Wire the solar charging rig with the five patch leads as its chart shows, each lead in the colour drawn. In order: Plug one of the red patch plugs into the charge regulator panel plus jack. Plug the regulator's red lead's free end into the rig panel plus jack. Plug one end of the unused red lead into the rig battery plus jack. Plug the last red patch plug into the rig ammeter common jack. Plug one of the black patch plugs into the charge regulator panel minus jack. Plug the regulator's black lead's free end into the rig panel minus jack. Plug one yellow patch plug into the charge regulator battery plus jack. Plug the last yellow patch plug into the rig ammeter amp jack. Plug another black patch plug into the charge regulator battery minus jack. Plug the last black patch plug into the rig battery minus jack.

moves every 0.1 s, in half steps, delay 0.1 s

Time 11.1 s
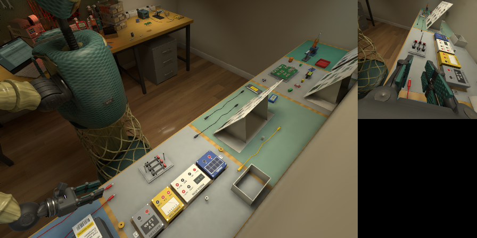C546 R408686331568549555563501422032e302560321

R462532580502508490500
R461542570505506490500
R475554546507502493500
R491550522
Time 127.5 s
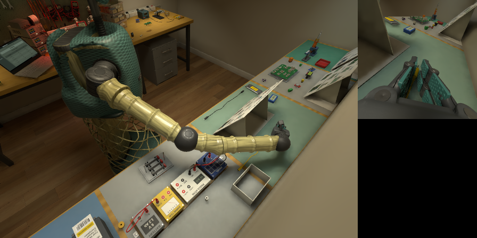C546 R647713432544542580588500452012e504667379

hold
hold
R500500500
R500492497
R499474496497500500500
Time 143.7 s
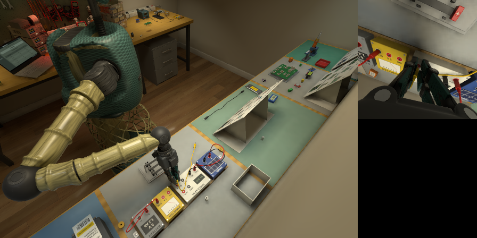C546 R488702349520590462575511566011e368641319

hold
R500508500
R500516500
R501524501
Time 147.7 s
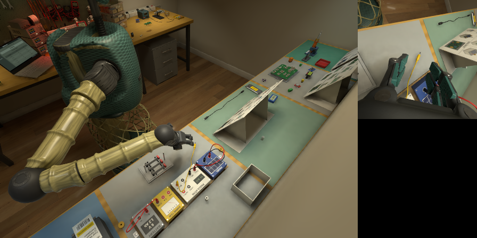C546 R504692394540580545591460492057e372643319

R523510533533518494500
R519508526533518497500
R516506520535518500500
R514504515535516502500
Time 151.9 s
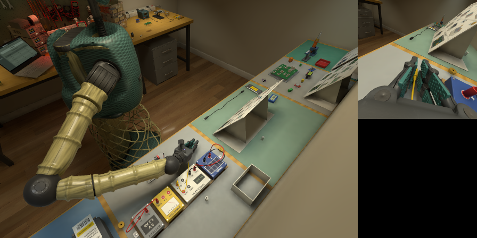C546 R515708402553540575583497444011e376654319

R485470484469496505500
R482484473466496505500
R480490464464496509500
R476488460464496512500
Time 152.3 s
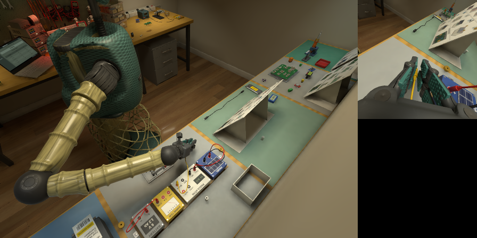C546 R512703397549559564584487448011e373648319

R473484457466496513500
R473480454466498513500
R474480455466498516500
R473482460466498519500
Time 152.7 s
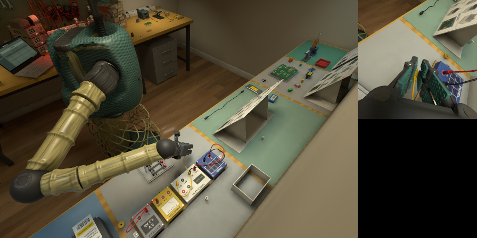C546 R506699387542577547586481453011e369647320

R474484464467498520500
R475486468468498519500
R475490471468498519500
R474494472468496522500
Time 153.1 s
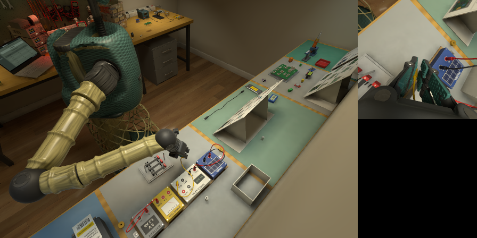C546 R501696379531591527589482458011e371645319

R474494470468496522500
R473494465468496522500
R466490452470498523500
R459488439470498523500
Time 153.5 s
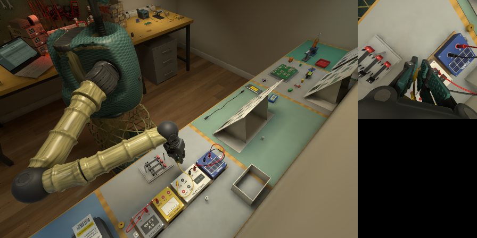C546 R495694371517598505592486464011e376641318

R455484427471498522500
R453482415474498522500
R452484408477500522500
R453490407478500521500
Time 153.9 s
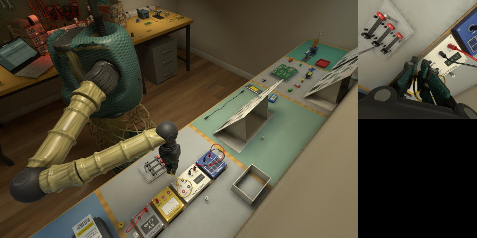C546 R486691354502599485594493467011e374642318

R460506417480500516500
R468524434481498515500
R477532458484498512500
R489532483491498508500
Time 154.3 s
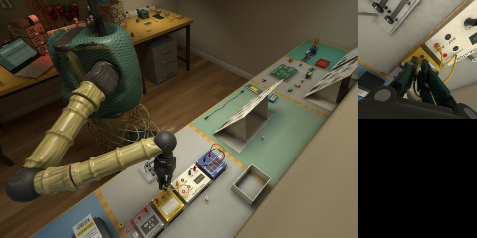C546 R478693337492595470594498467011e368644320

R496522496496498504500
R499510501
R500502503
hold
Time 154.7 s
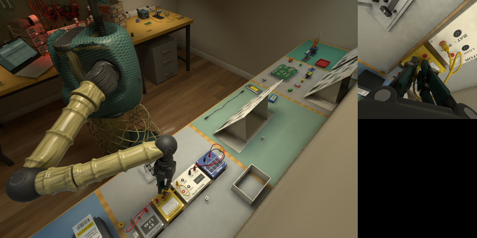C546 R478697336489594467595499468011e368644319

hold
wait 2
R500504503499500499500
R498508504499500496500
R497510503499500493500
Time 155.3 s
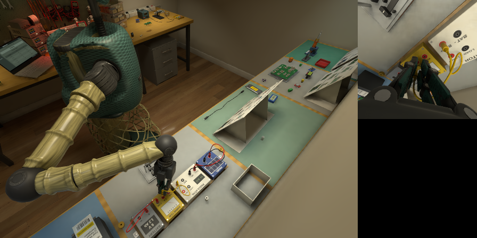C546 R478698336490594467595499468011e368644319

R497512503499500493500
R499512501
R501512501
R501510501
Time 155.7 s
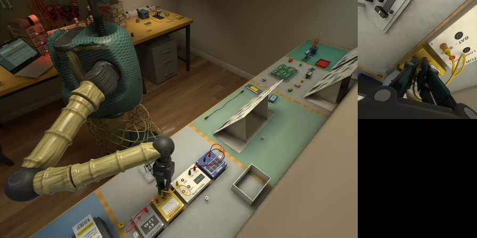C546 R477701336494594466595495468011e366645320

R499506501
hold
hold
R500510500
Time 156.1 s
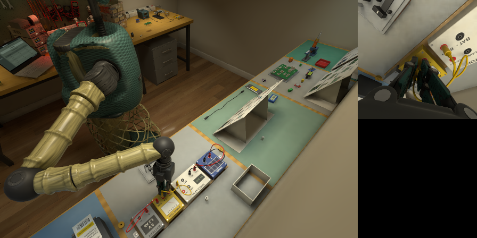C546 R477702336494594466595495468011e366645320

R500518503
R500524503
R500530503
R500528500
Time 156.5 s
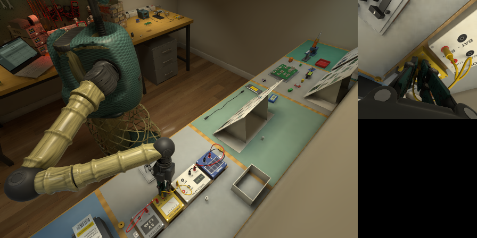C546 R477704336494593465595495468011e366644320

R500522500
R500518500
R500514500
R500506500
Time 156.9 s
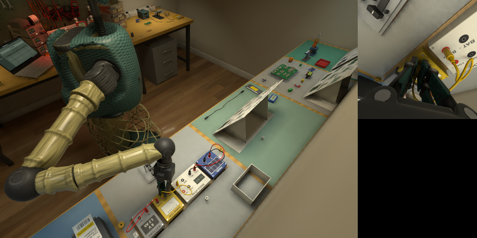C546 R477704336493593464595495468011e367644320

R500498500
hold
R500498503
hold
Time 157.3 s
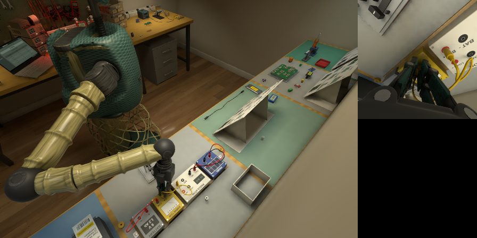C546 R477704336493594466595495468011e366645320

hold
R501498501500500500513
hold
hold
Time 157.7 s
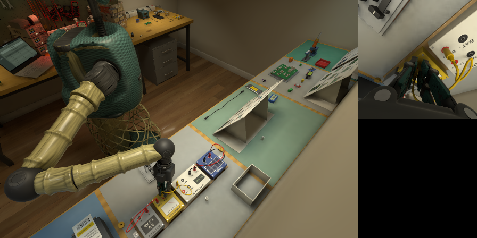C546 R477704336494594466595495468019e366645320

hold
R501488510501498501500
R504470524503492506500
R509458538507482510500
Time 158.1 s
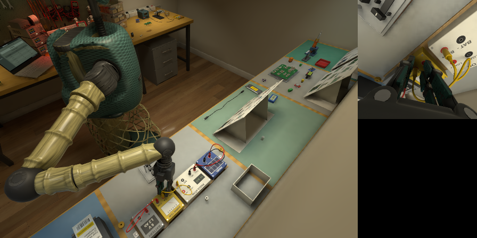C546 R478702337493594467595496469024e367644320

R513452551514474512500
R517454556518470510500
R517466553521470511500
R518478549521470511505
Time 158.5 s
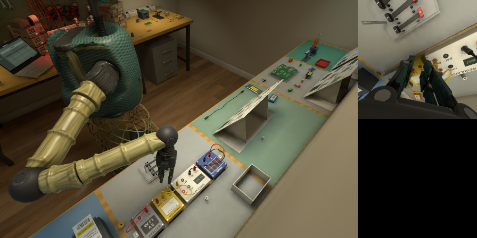C546 R480693348492596475599506489024e372642318

R521484549521468508500
R521490549520468506509
R521494549520468506500
R524496549518468508505
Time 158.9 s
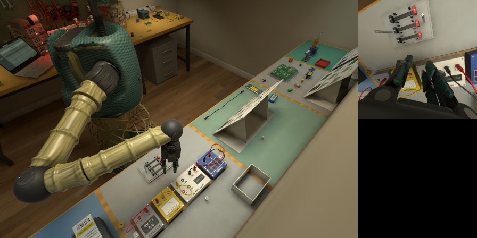C546 R484690359490599487598512514034e380639317

R528498550517466509500
R531500553514466509504
R532502555512466510500
R534504556511464512505
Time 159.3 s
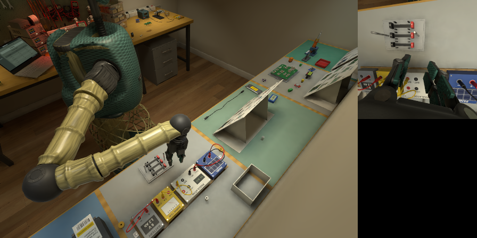C546 R490690370485599495590516540043e391633316

R535504558510464510500
R537504559508466512505
R535506560507466513500
R536506562508466514500e597470513
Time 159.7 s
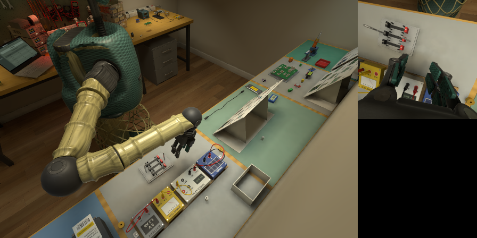C546 R498691382477597496574520564054e410624316

R536506565510466513500
R536508568510466513500
R536510570511466514500
R537510575511466514503
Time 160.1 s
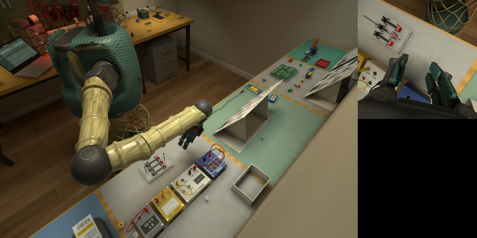C546 R506693397468594495553523582054e433618321

R537510577512468513500
R536508582514468515500
R536508584512468516500e609498554
R540508586509468519500
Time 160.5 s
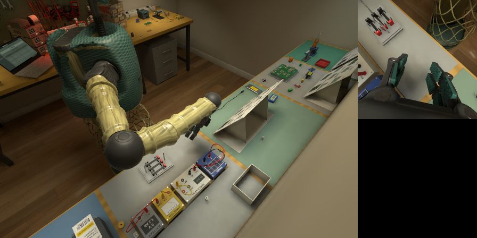C546 R513695414458590493528520594057e456613331

R541504585508470520500
R544500582505472523500
R545498576502474526500
R546498572501474527500e605494599
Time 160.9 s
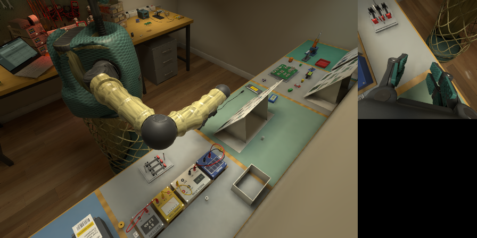C546 R522696432445583486503518598057e481613347

R548498568501476530500e601474613
R549496564499478531500e594462623
R548496559498478530500e587462630
R545500556499480531500e577472631
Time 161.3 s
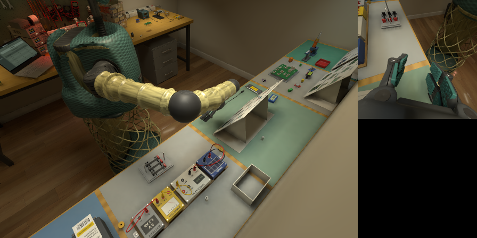C546 R533695447431568475481517597057e502608371

R545504551500482533500e568486631
R543514545502482531500e556520609
R537522539503484530500e547540593
R527530529506486527500e538528590
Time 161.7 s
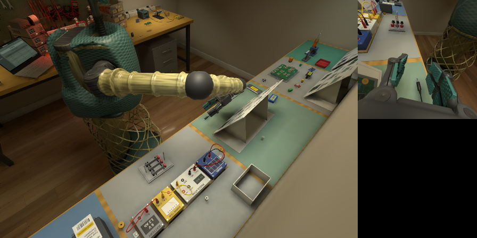C546 R542697458421550465464509593057e517607399

R518530516507490519500e528510576
R510522507505494511500e516504549
R501512501
hold
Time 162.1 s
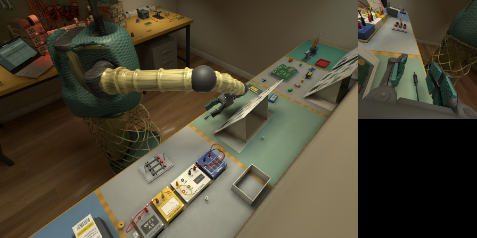C546 R546702462417540461458500591057e523611414

hold
hold
hold
hold
R497510503500494500491
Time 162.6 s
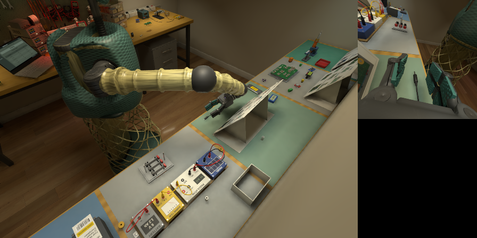C546 R546703462417541461458500591057e523611415

R493522507500488500476
R486534511500482500500
R484540512500480500500
R488540508500486500500
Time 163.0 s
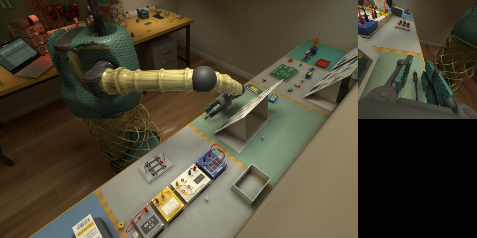C546 R544707463420541455451500587033e524613417

R497530503500494500500
R500518500
R500510500
hold
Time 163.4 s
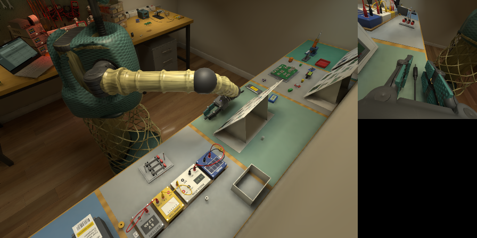C546 R543713464423540450445500584033e525617420

R499508501501500499490
R499508501501500499490
R499508501501500499490
R497508500501500499490
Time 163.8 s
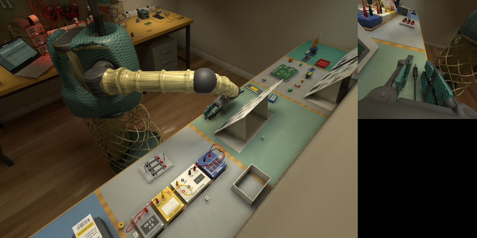C546 R543713464423540450445500584024e525617420

R497508500501500499490
R500508500501500499485
hold
hold
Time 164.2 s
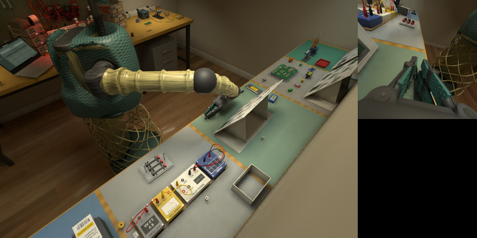C546 R543713464423540450445500584012e525617420

hold
hold
R494486500495502491500
R489466497491506484500e492448491
R479454492484510480500
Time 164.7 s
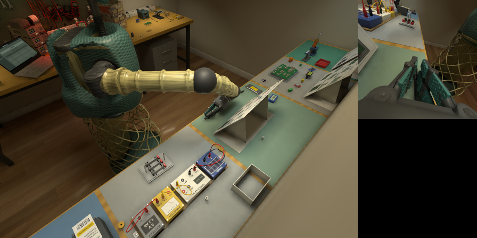C546 R542712464424541449445503584011e525616420

R469456488477512475500
R465470483475514474500
R464480482477516475500
R460486480477516475500
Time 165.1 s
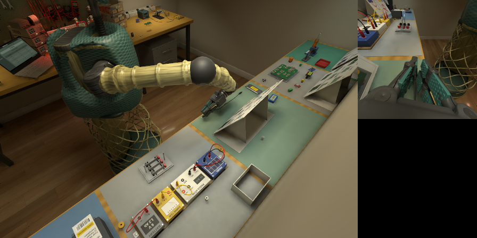C546 R537704461428547449455524586011e521601417

R457490478475516474500
R457494475477516472500
R458496473478516474500e479448489
R457496472478516474500
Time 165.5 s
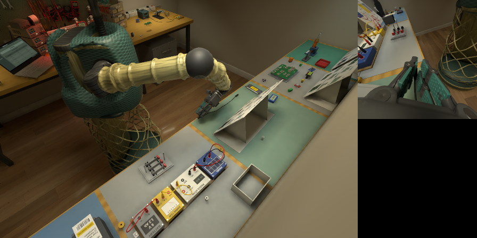C546 R527702456432552448472547584011e517590413

R456496470480516473500
R454496469481516471500
R456494465481516471500
R454494460481516471500
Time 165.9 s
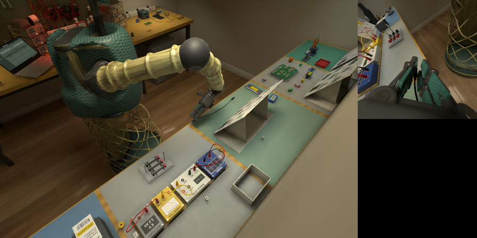C546 R518702449438558448494563578011e512579410

R454492460484516471500
R456492456485516470500e461444485
R458492452485516470500
R458492449485518470500
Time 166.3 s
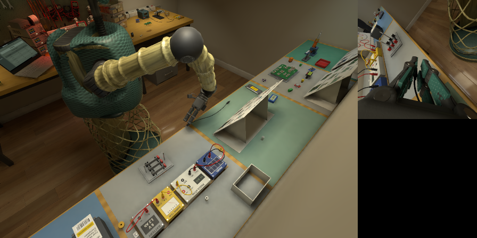C546 R508700439445565448518571568011e504567406

R460492447487518468500
R462494442487518468500
R465496440488520470500
R469496435488520470500e454458477
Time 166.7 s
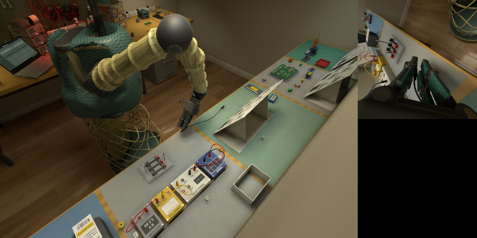C546 R499699427454572448544569557011e495557400

R472496430489520471500e453460479
R475496424489522471500e450464470
R481496419489522471500e445468462
R486494412492520471500e435468454
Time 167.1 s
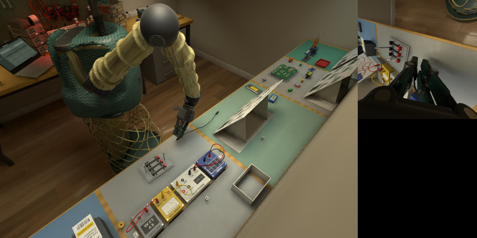C546 R493699412463578449567560543011e484548393

R491490406494518470500
R497484407497516470500
R503480407499512470500
R507476405501510472500
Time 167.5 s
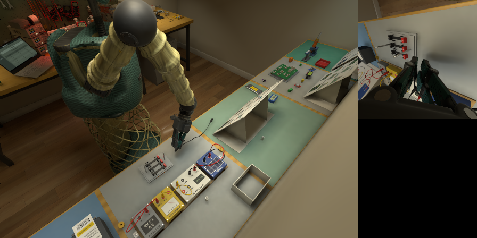C546 R492697392473583451584545530011e468542382

R508476407504506472500
R511478407505504470500
R515484408504504469500
R515500417504508469500
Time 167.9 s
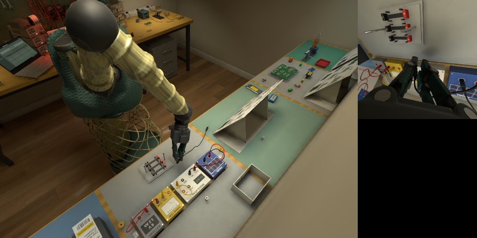C546 R494692371489589456593524526011e445538367

R515518428504508469500
R511526454502506476500
R505526479500506486500
R504514496500504494500
